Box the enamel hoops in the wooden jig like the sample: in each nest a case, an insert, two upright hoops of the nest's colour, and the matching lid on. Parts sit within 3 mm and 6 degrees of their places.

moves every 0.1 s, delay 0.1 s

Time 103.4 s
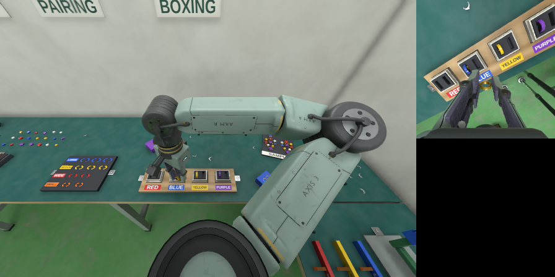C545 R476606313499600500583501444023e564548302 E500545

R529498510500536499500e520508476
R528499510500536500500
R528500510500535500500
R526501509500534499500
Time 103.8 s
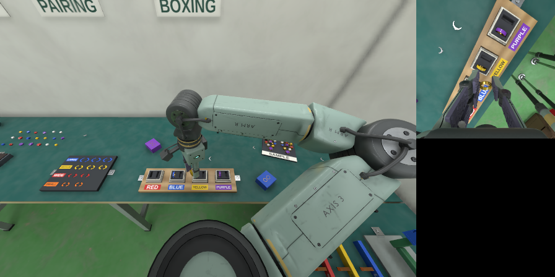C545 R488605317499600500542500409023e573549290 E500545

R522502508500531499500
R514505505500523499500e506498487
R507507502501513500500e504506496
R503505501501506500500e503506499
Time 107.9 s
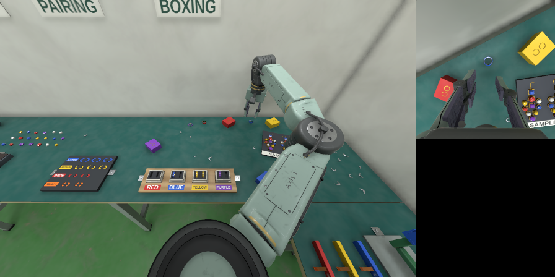C545 R558607407504599510591501459037e563563310 E500545

R510510515503493498500
R504505506502497499500
hold
R500500501
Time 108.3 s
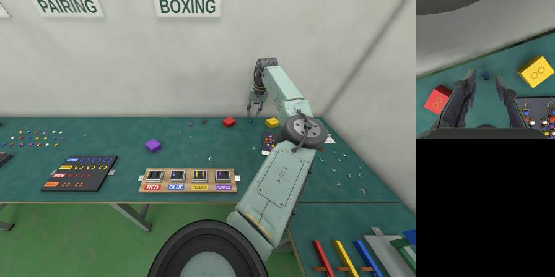C545 R561610412504599513595500467037e558565315 E500545

hold
hold
R499512499
R499523498
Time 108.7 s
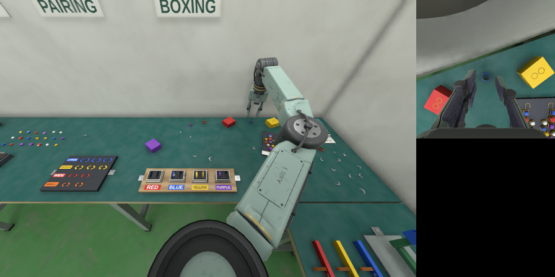C545 R561611412504599513595500467037e558565315 E500545

R500525498
R501518499
R500511499
R500507500
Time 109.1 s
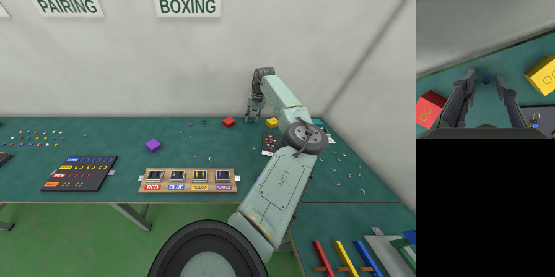C545 R561620412504599513595500467037e561569314 E500545

R500505500
R500503500500500500484
hold
R500501500
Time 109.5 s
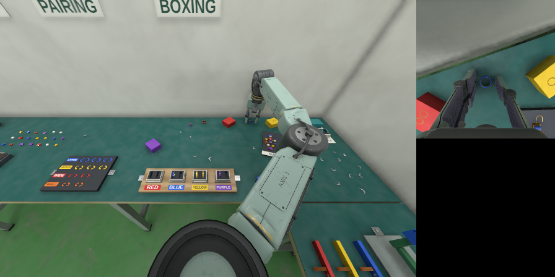C545 R561622411504599513595500467035e561570313 E500545

hold
hold
hold
R500498500
R500488500
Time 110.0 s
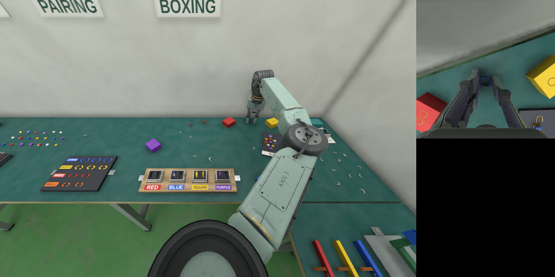C545 R561622411504599513595500467023e561570313 E500545

R499476500
R495472495
R489473488499499500500
R478481475498497500500
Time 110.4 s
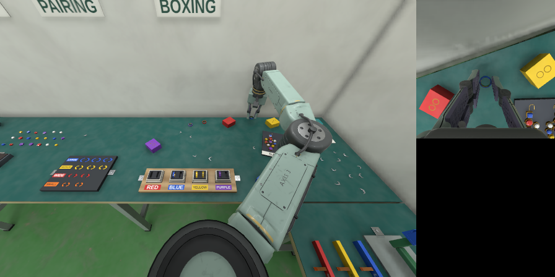C545 R560613410504599513595500468023e561566313 E500545

R467487464498496500500
R461492457498496501500
R460494455498496501500
R458496454498496501500
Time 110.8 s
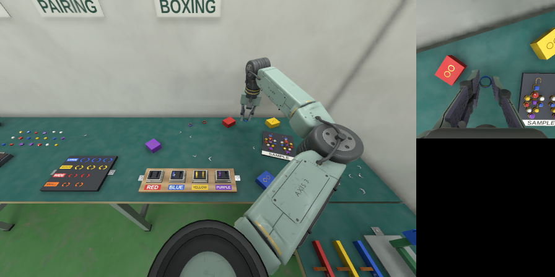C545 R546607395504599512596500473023e568563304 E500545

R459497455498496501500
R459498455497496501500
R459498454497496501500
R458498454497496501500
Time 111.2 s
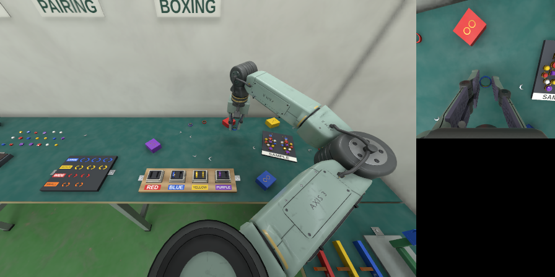C545 R529606376503599510598499478023e574561295 E500545

R458498454497496502500
R458499455497497502500
R458500455498497501500
R459500456498496501500
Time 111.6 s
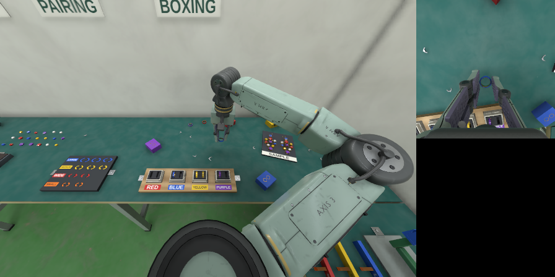C545 R511605356502600508599500483023e576559291 E500545

R459500455497496501500
R459500455497496501500
R457501455498496501500
R457501454498496501500
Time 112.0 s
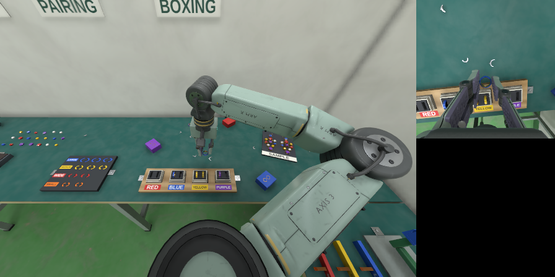C545 R494605337501600505599500489023e574556293 E500545

R459501455497496501500
R459502456497496501500
R458503455498496501500
R460504457498496501500
